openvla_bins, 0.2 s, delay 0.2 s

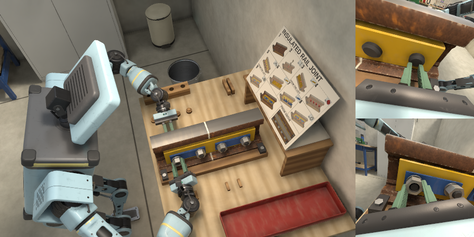R 2 198 1385, -22 -77 60, 82 -48 -32, 36. L -33 85 1477, 26 94 -21, -96 26 -6, 16. Base. Camera 1316, -12 -60 -79

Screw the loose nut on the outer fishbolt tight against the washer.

127 128 128 108 64 180 64 128 128 128 128 128 128 38 128 128 128
